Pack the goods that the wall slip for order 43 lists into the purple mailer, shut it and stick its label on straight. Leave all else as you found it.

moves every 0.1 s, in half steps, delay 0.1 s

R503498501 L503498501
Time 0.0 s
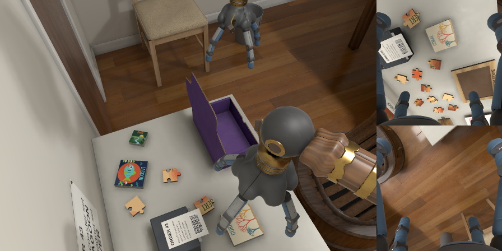C553 R532686478496599488453509588196t500390679i609500679m500609679r391500679e602642562 L528669323492600504572503569195t500610679i610500679m500390679r390500679e623600264

B502500500
B508498500
R500500500 B516496500
B524495500
B530494500
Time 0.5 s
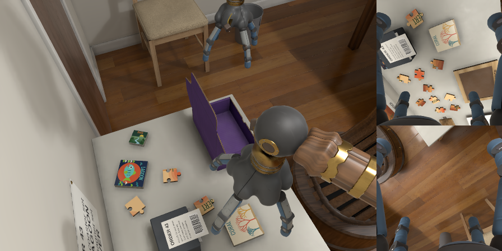C553 R528685478496599488453509588196t500390679i609500679m500609679r391500679e598642563 L524668323492600504572503569195t500610679i610500679m500390679r390500679e619600265

B536492500
B540491500
B542491500
B543491500
B543491500
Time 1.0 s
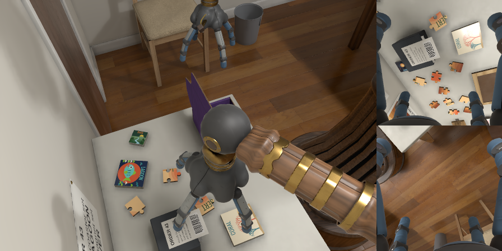C553 R506686481496599488453509588196t500390679i609500679m500609679r391500679e578642565 L502669326492600504572503569195t500610679i610500679m500390679r390500679e599600267

B541492500
B538492500
B534493500
B528494500
B520496500
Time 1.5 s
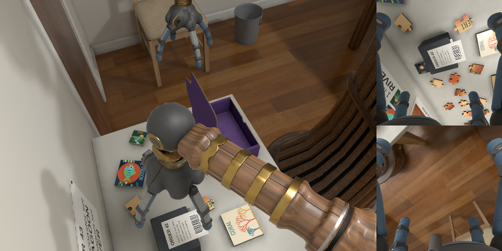C553 R484686483496599488453509588196t500390679i609500679m500609679r391500679e556642567 L480669328492600504572503569195t500610679i610500679m500390679r390500679e576600269

B513497500
hold
hold
hold
hold
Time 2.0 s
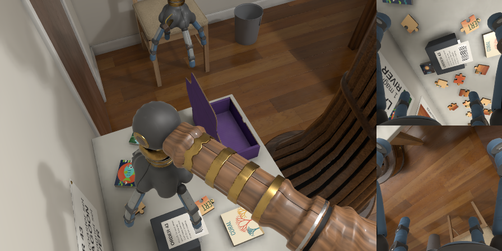C553 R480685483496599488453509588196t500390679i609500679m500609679r391500679e550642568 L476668328492600504572503569195t500610679i610500679m500390679r390500679e570600269

hold
hold
hold
hold
hold
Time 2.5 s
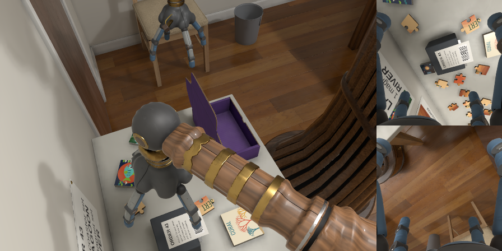C553 R479686483496599488453509588196t500390679i609500679m500609679r391500679e549642567 L476669328492600504572503569195t500610679i610500679m500390679r390500679e570600270

hold
L490508515499496505500t500498500i498500500m500502500r502500500
L476520533497492511500t500492500i492500500m500508500r508500500
L463532551496488516500t500488500i488500500m500512500r512500500
L453540561496484521500t500489500i489500500m500511500r511500500
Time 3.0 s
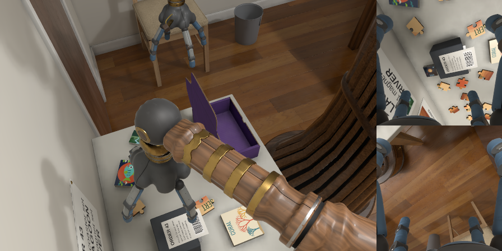C553 R480686483496599488453509588196t500390679i609500679m500609679r391500679e549642568 L472672333487599502569508572189t500604679i604500679m500396679r396500679e568601271

L448544569498482520500t500492500i489500500m500511500r511500500
L445544571500482516500t500495500i489500500m500511500r511500500
L444546569502484508500t500495500i489500500m500511500r511500500
L444546569504484500500t500494500i489500500m500511500r511500500e428542567
L441544568505482490500t500493500i489500500m500511500r511500500
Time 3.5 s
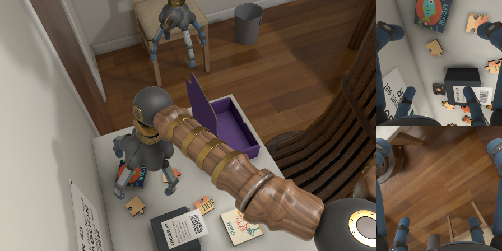C553 R480686483496599488453509588196t500390679i609500679m500609679r391500679e549642567 L456684351476597499554515583159t500592679i587500679m500413679r413500679e554608282

L442544566505482481500t500492500i489500500m500512500r512500500
L447538560504486476500t500492500i488500500m500512500r512500500
L455532553503488475500t500491500i489500500m500510500r510500500
L470522539502490480500t500491500i495500500m500505500r505500500
L482514525500494488500t500491500i496500500m500504500r504500500
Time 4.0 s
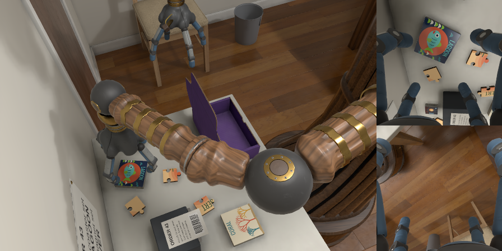C553 R479686483496599488453509588196t500390679i609500679m500609679r391500679e549642568 L442696368497600500543501590129t500579679i570500679m500430679r430500679e533615307

L494506509t500491500m500502500r502500500
Lt500499499i493500499m500507499r507500499
Lt500489499i479500497m500521497r521500497
L502498499t500499500i499500500m500501500r501500500
Lt500498501i506500501m500494501r494500501
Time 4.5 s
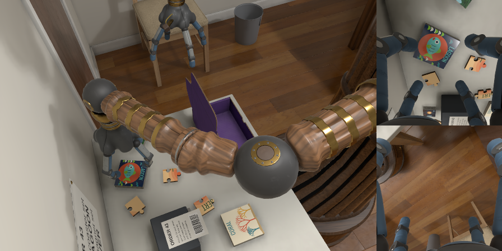C553 R480686483496599488453509588196t500390679i609500679m500609679r391500679e549642568 L441697370500600500542500591104t500567678i557500678m500443678r443500678e529615314

L502498499t500502500
L502496496
hold
Li501500500
hold
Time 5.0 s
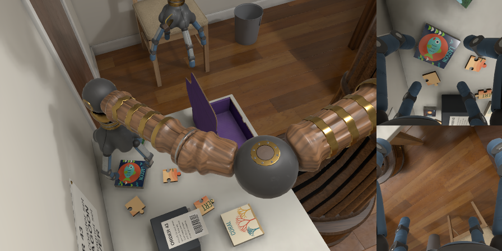C553 R480686483496599488453509588196t500390679i609500679m500609679r391500679e550642568 L440697370500600500542500591115t500568679i567500679m500433679r433500679e529615314

hold
L501522497500498500500
L497546495500496500500
L496564493
L495570491500498500500
L497560495501498502500
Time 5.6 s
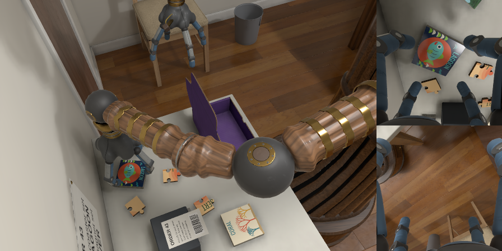C553 R479686484496599488453509588196t500390679i609500679m500609679r391500679e549642568 L439708369500600500540500592115t500568679i567500679m500433679r433500679e528620316

L500546500501498502500
L503534498
L503528498
L502514496
hold
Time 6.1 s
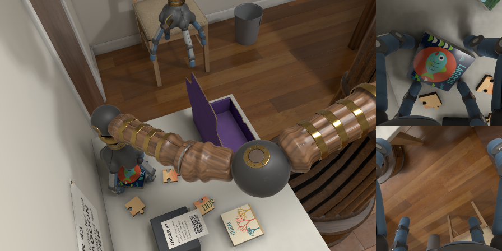C553 R480686484496599488453509588196t500390679i609500679m500609679r391500679e549642568 L439719369500600500539500592115t500568679i567500679m500433679r433500679e529626319

L502498499
Lt500497500i497500500m500503500r503500500
Lt500495500i495500500m500505500r505500500
Li495500500m500505500r505500500
L503498498t500495500i495500500m500505500r505500500
Lt500495500i495500500m500505500r505500500
Lt500495500i495500500m500505500r505500500
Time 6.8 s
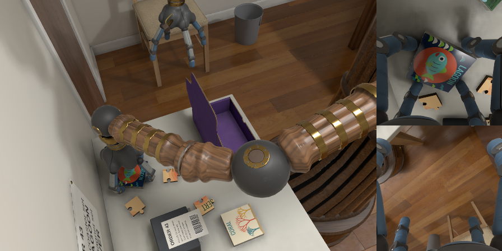C553 R479686484496599488453509588196t500390679i609500679m500609679r391500679e549642568 L439720369500600500539500592104t500562679i562500679m500438679r438500679e529627319

Lt500495500i495500500m500505500r505500500
Lt500499500i497500499m500503499r503500499
Lt500496499i493500498m500508498r508500498
Lt500493498i488500497m500512497r512500497
Lt500492498i487500497m500513497r513500497
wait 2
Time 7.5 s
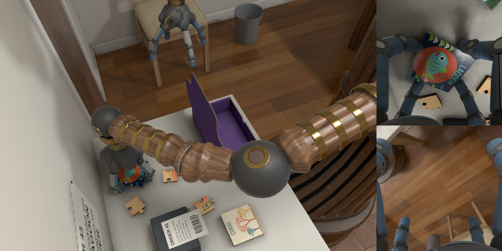C553 R479686483496599488453509588196t500390679i609500679m500609679r391500679e549642568 L439720369500600500539500592097t500558678i559500678m500441678r442500679e529627319

R503498498502492503500t500505500i495500500m500495500r505500500 L502478499i488499498
R505498497502484508500t500511500i489500500m500489500r511500500 L503456498
R507496496503478512500t500511500i489500500m500489500r511500500 L511430495499500503500
R506494494505472516500t500509500i489500500m500489500r511500500 L524414493500502504500e510470466
R506494494508468516500t500506500i489500500m500489500r511500500 L540408485500502507500
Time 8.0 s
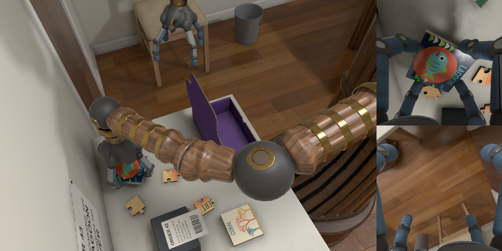C553 R480686483491599489441504581177t500402679i598500679m500598679r402500679e551642569 L440709369498600500539501592097t500558678i559500679m500441678r442500678e529622316

R506496494509466515500t500505500i489500500m500489500r511500500 L557412477499502510500
R506496494509466515500t500505500i489500500m500489500r511500500e502484511 L563414473498502513500
R506496494510468517500t500507500i489500500m500489500r511500500e502482511 L564414475498502513500
R506496494510468517500t500508500i489500500m500489500r511500500e502486508 L564414475498502513500
R504498495509468515500t500509500i489500500m500489500r511500500e502486508 L564414475499502510500
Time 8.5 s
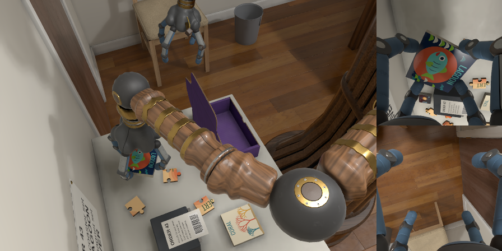C553 R480685482477597493418484555147t500413679i580500679m500580679r420500679e552637572 L456682362485599498540508591097t500558678i559500679m500441678r442500678e544609292

R502498492511468514500t500509500i489500500m500489500r511500500 L565416477499502510500
R501496490513468513500t500509500i489500500m500489500r511500500 L565416480499502510500
R498496489511470514500t500509500i488500500m500488500r512500500 L570416484499500510500
R498496489513470513500t500509500i488500500m500488500r512500500 L573418489499500510500
R496498486513468513500t500509500i488500500m500488500r512500500e486474499 L576420498499502510500e543468467
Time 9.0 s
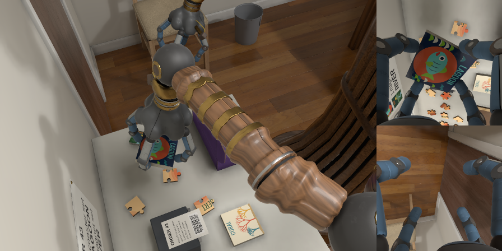C553 R479684480466594496409468525116t500427679i563500679m500563679r437500679e552633574 L474659356473596497540514591097t500558678i559500679m500441678r442500678e559596277

R491496485514468515500t500511500i487500500m500487500r513500500 L577424507500502507500
R485496479513468513500t500512500i487500500m500487500r513500500 L580432520502502503500
R478496471514468512500t500512500i493500500m500493500r507500500 L582440532503502501500
R465500458513468511500t500513500i494500500m500494500r506500500 L582452546
R454500444513466506500t500513500i496500500m500496500r504500500 L581464561503500498500m499512498
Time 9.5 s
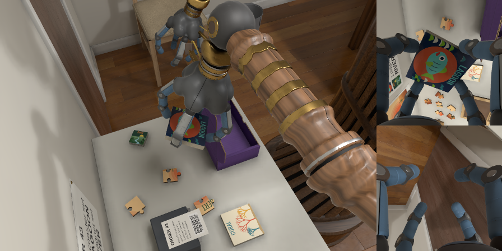C553 R473684472456590496411456491084t500445679i548500679m500548679r452500679e545626571 L496642363468595498541516590097t500558678i558500679m500441678r442500678e566587272

R452504433513466499500t500504499i492500498m500492498r508500498e428470443 L576478571506500494500
R457508425513466494500t500512496i479500493m500479493r521500493e426466435 L573490578506500491500
R461510423514468492500t500503499i497500499m500497499r503500499 L569500582505500490500
R466510425514468489500t500510498i491500497m500491497r509500497 L568510585505500490500
R468510424513468487500t500498502i511500503m500511503r489500503 L563526586504500488500e433514552
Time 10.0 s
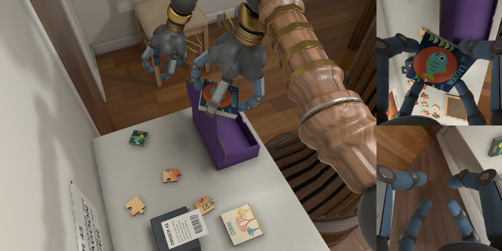C553 R461687452464593496417466457059t500458677i536500676m500536676r464500676e525618552 L516640384474597502541509591097t500558678i558500679m500441679r442500678e556582281

R471512424511468487500 L560540580504500488500
R471514424511468487500 L550560570503502489500
R473514425510468485500e451488408 L538574559501502490500
R473514425510470485500i502500501e455488403 L527588544499500491500
R473514425510470485500e461498397 L517596532498502492500
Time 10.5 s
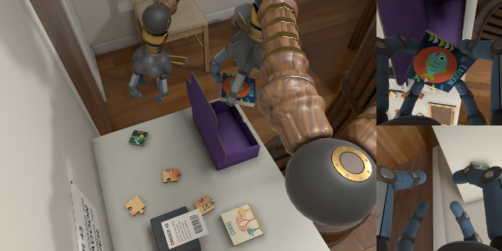C553 R452691431480598497430484430069t500456679i544500678m500544678r456500678e510614528 L528659401483599502541505591097t500558678i558500679m500441679r442500678e540591296

R474516422507468484500e467506396 L509600523496502493500
R475516424506468482500e474506394 L506602517496502493500
R475516428505468485500e479506396 L502598515497502495500
R477512435503472486500e486504399 L502586515496500498500
R483510449503478489500 L503564510496500498500
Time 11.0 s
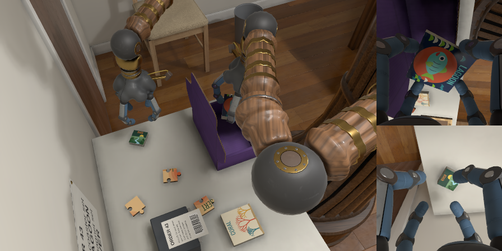C553 R445696411497600499453498412069t500455679i545500679m500544678r456500678e503614499 L529687406489599497543507590097t500558678i558500679m500441679r442500678e533606305

R490504468501486495500 L504540507
R496502486 L503518505
R501498497498498501500
hold
hold
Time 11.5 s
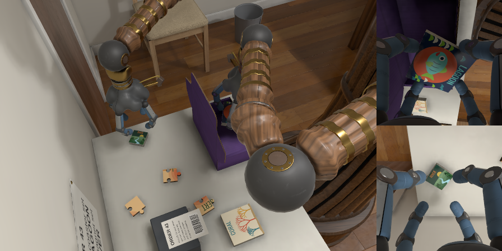C553 R444697406501600500459500409069t500455679i545500679m500544678r456500678e503615492 L529692407490599497543508590097t500558678i558500679m500441679r442500678e532610307

hold
R501498502
hold
R502496503 L502498503
hold
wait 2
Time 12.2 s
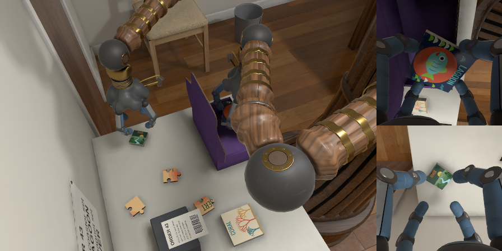C553 R443697406500600500459500409069t500455679i545500679m500544678r456500678e503615493 L529692407490599497543507590097t500558678i558500679m500441679r442500678e532610307

R500514500 L488510496501500497500
R497530499 L471522492502500492500
R496538498500498500500 L462534488504498491500
R497538495 L461542486504498491500
R498538497 L474548492
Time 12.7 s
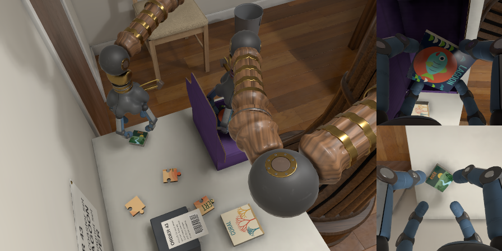C553 R442704406501600500460500409069t500455679i545500679m500544678r456500678e503620490 L523698405496600498543503590097t500558678i558500679m500441679r442500678e535614304

R496536498501498502500e504518476 L489550497
R497534499e504516476 L497550499500500500500
R500532500e504514484 L499550498
R501530502 L500542500t500495499i488499497m501507498r511501498
R503526501 L500534500
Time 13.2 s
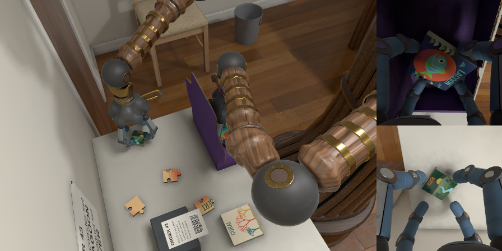C553 R441713405500600500460500408069t500455679i545500679m500544678r456500678e504623487 L520711404498600499543502590090t500555678i558500679m499446678r443500678e536620304

R503524501 L498528501
R503522501 L501522502
R503512501 L503514501i490499498
R501504502
hold
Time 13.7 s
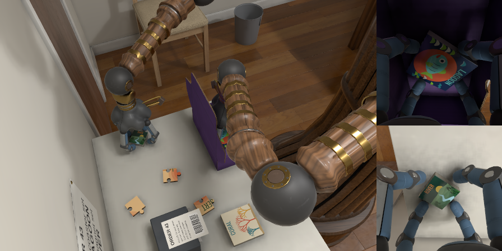C553 R441720405500600500460500408069t500455679i545500679m500544678r456500678e505626485 L519717404497600498543503590090t500556678i557500678m499446676r443501678e535623305

Rt500503500i497500500m500499501r501500501 Lt500496499i492499499m501505501r508499499
Rt500505500i495500500m500496501r504500501 Lt500498500i497500500m500502501r503500500
Rt500505500i495500500 Lt500501500i501500500m500499500r499500500
Rt500505500i495500500m500494500r506500500 Lt500501500i501500500m500498500r499500500
Rt500505500i495500500m500494500r506500500 Lt500501500i502500500m500497501r498499500
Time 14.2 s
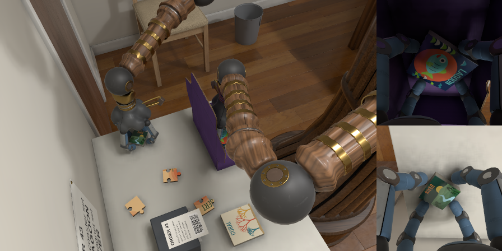C553 R441720405500600500460500408063t500460679i541500679m500542679r458500679e505627485 L519718404497600497543504590091t500558678i558501678m499447676r442502679e535622306

Rt500505500i495500500m500494500r506500500 Lt500502500i502500500m500496502r498499500
Rt500505500i495500500m500494500r506500500 Lt500504500i505500500m500492503r496499500
Rt500500499i498500500m500499499r501500499 Lt500505500m501489504r495499500
Rt500503498i495500498m500493497r506500497 Lt500505500m501490503
Rt500507497i490500496m500489495r510500495 Lt500504500m501496501r498499500
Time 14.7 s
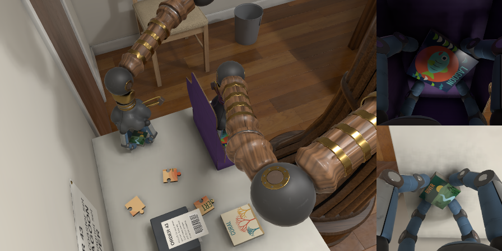C553 R441720405500600500460500408055t500464679i537500680m500537680r463500680e505627485 L519719404498600499543502590105t500563678i563501678m499438678r437501679e536624305

Rt500510497i487500495m500486495r514500495
Rt500509497i488500495
hold
Lt500498500i497499500m500503500r504500500
Lt500494499i492499499m500508499r509500499
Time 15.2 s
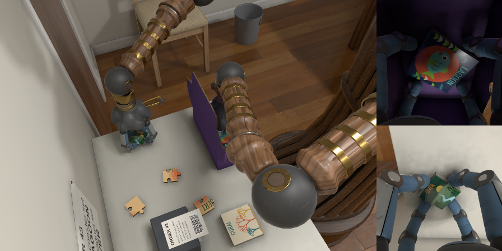C553 R441720405500600500460500408052t500465679i536500679m500536679r464500679e505627485 L519719404498600499543502590110t500566678i563501678m500436678r436500679e536624305

Lt500499500i501500500m500500501r499500500
Li503500501
Lt500502501i505500501
R503498501
Lr499500500
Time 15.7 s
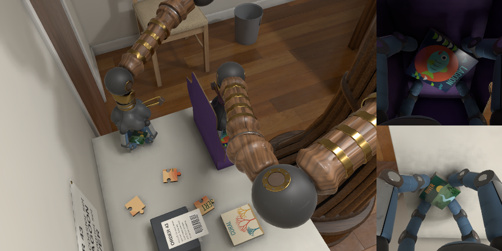C553 R441720405500600500460500408052t500465679i536500679m500536679r464500679e505627485 L519719404498600499543502590107t500564679i563500679m500437679r436500679e536624305

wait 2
R503480501 L504480502e502500499
R502458503 L504460502
R501438513498500504500 L507440503
R500432531497500507500 L512426504
R495444561495502515500e500472584 L523414512499500505500
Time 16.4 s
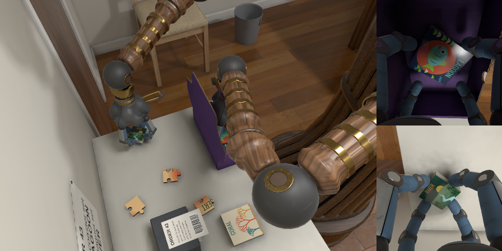C553 R441712406499600500460499408052t500465679i536500679m500536679r464500679e504623489 L520711404498600499543502590107t500564679i564500679m500437679r436500679e536620304

R491464585493502523500e510478618 L535412516497500511500
R496474594492502529500 L542418519496502516500
R502474585491502531500 L540430516496506521500
R512474570489502532500 L530450510497506518500
R520476556489502532500 L518470506498504513500
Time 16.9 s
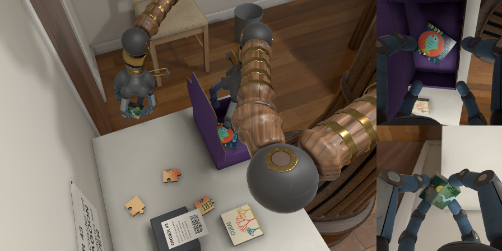C553 R439701427476597494461484409052t500465679i536500679m500536679r464500679e508618520 L528689407485599498544509589107t500564679i564500679m500437679r436500679e533607306

R522480548491502531500e538504582
R519482540492502529500e535506565
R514484531494502520500e527510544 L502500499
R510490520496502512500e519508531
R505494509e507504512 L502498499
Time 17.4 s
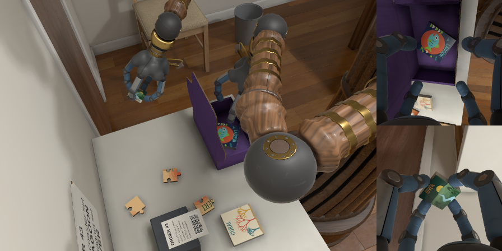C553 R443695439450586487466466412052t500465679i536500679m500536679r464500679e519619543 L530685408479598498545512589107t500564679i564500679m500437679r436500679e531604308

hold
hold
hold
hold
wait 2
R503498498
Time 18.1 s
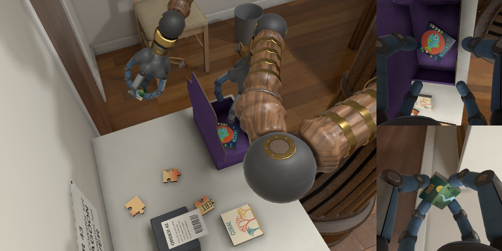C553 R443695440448585486466465413052t500465679i536500679m500536679r464500679e520619545 L530685408479598498545512589107t500564679i564500679m500437679r436500679e531604308

hold
hold
hold
R502496499 L502496499
R502490499e498494497 L502490499e502498496
R502480499e498484497 L502482499e502488496
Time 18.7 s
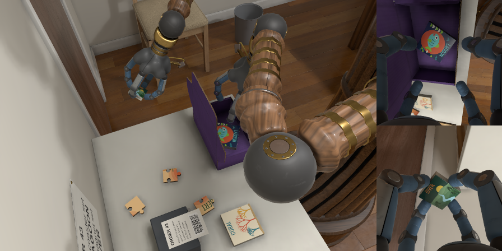C553 R443694440448585486466465413052t500465679i536500679m500536679r464500679e520619545 L530684408479598498545512589107t500564679i564500679m500437679r436500679e531604308

R502470499e498474497 L503472501e501476497
R503462501e499468498 L503464501e501468497
R504454500e499464498 L503456501e502462496
R503450498e498460497 L503450498e502456496
R502456499e498460497 L503456498e502458496
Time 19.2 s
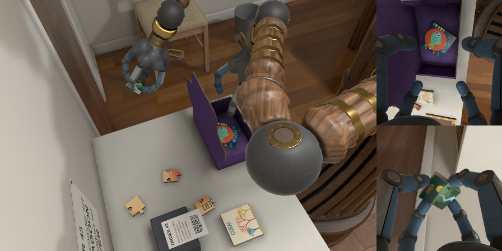C553 R443685440448585486466465413052t500465679i536500679m500536679r464500679e520611545 L530675408479598498545512589107t500564679i564500679m500437679r436500679e531596308

R502458499e498460497 L502460499e501460497
R502458499e498462497 L502460499e501462497
R502460499e498464497 L502462499e501464497
R502464499i488499495m499488495r512501495e498466497 L503464501e501466497
R502464499e498468497 L503464501e501466497
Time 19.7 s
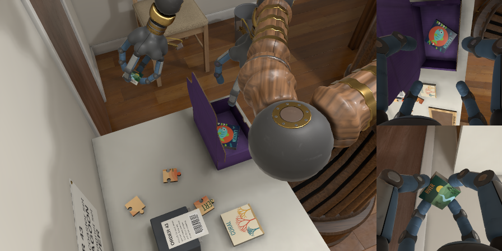C553 R443673440448585486466465413052t500465679i536500679m500536679r464500679e520598545 L530663408479598498545512589107t500564679i564500679m500437679r436500679e531583308

R503466501e498470497 L503466498e502470496
R504468500e499472498 L503470498e502472496
R503468498e500472496 L502470499e501472497
R502462499e500466496 L503462501e502464499
R502456499e498458497 L503456501e501458497
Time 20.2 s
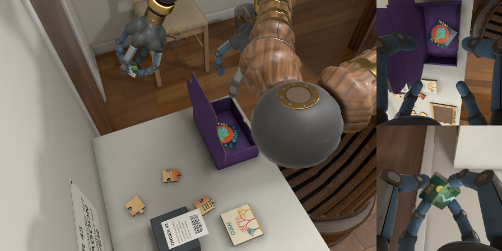C553 R443665440448585486466465413052t500465679i535500679m500536679r464500679e520591545 L530655408479598498545512589107t500564679i564500679m500437679r436500679e531576307

R503454501e498458497 L503456501e502458496
R504454500e498460497 L503456498e502460496
R502458499e498462497 L503460498e502462496
R502460499e498464497 L502460499e502462496
R502460499e498464497 L502460499e501462497
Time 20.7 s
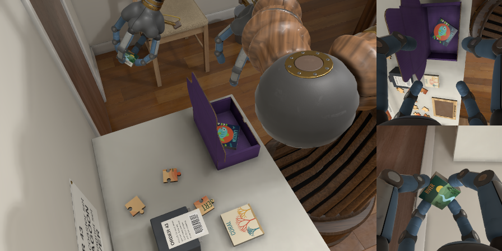C553 R443653440448585486466465413052t500465679i535500679m500536679r464500679e520579545 L530643408479598498545512589107t500564679i564500679m500437679r436500679e531564307

R503462498e498466497 L503462501e501466497
R503462498e498466497 L503464501e501466497
R502462499e498466497 L502464499e502466496
R503464501e498466497 L503466498e502468496
R504464500e498468497 L503466498e502468496
